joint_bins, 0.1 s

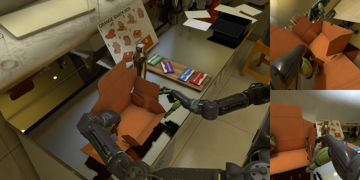R joints 21 38 -57 122 -36 -66 114, 493 -115 80, 70 37 -61, 70 -49 52, 96, tips 14 -13 123, 23 97 127, 6 106 125, -10 40 66, -22 39 60. L joints 66 21 -62 45 107 -70 -84, 603 100 41, 13 -18 -97, 3 98 -18, 0, tips 16 -34 107, 19 -49 108, 6 -46 60, -10 -43 56, -21 -42 51. Torso joints 389. Base. Camera 115 620 911, 43 -60 -67, -82 -58 -1

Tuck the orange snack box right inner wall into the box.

136 131 125 125 137 133 127 255 128 128 128 128 128 128 128 128 128 128 128 128 128 128 128 128 128 128 128 128 128 128 0 128 128 128 128 128 128 128 128 128 128 128 128 128 128 128 128 128 128 128
